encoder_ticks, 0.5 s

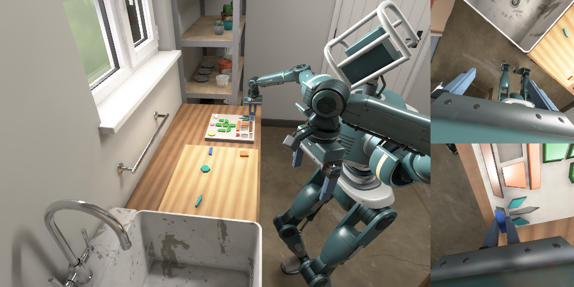R joints 98 115 -119 68 -85 69 -113, 107 -737 68, -1 0 -100, 91 -41 -1, 16. L joints 149 48 -119 102 -50 100 -132, 381 239 451, 0 0 -100, 0 -100 0, 110. Torso joints 406. Base. Camera 713 625 887, -20 -79 -58, -96 27 -3
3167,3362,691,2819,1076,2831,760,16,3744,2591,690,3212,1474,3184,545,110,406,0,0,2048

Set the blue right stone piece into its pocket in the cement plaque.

3175,3359,676,2816,1077,2823,760,0,3742,2593,689,3217,1472,3180,546,110,409,0,0,2048
